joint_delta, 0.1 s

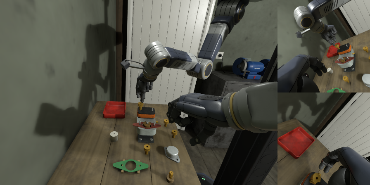R joints -38 38 2 62 -37 -114 107, 485 -45 165, 0 0 -100, 14 -99 0, 28, tips 14 26 124, 24 69 125, 7 68 125, -10 40 66, -22 39 59. L joints -82 -57 79 101 106 -57 -69, 398 247 221, 16 -27 -95, -47 82 -31, 55, tips 15 -12 124, 24 -82 125, 6 -82 126, -10 -40 66, -21 -39 60. Torso joints 780. Base. Camera 534 518 430, -6 -92 -39, -100 4 6

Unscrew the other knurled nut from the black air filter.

R500495500495502509505499t500500500i500499500m500500500r500500500l500500500 L500500500501500500500501i500500500m500500500r500499500l500500500 B500500500
